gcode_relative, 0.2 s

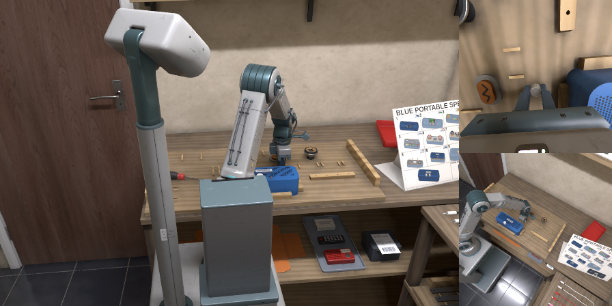R 495 -243 35, 0 0 -100, -100 2 0, 21. Base. Camera -734 58 820, 87 -7 -49, -10 -99 -2

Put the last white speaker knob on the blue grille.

G91 G1 X-0.5 Y0.1 Z21.8 A0.0 B0.0 C0.0 S0.0
